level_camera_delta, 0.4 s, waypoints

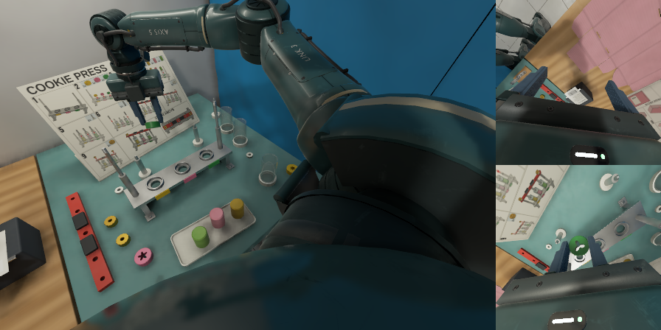R -265 318 473, 0 100 1, 97 -1 24, 35. L -526 207 -99, 0 100 0, -99 0 16, 110. Base. Head -52 47. Camera 503, 0 73 68, 100 0 0

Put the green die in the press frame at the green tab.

R500500500500500500494 L500500500 B503559382
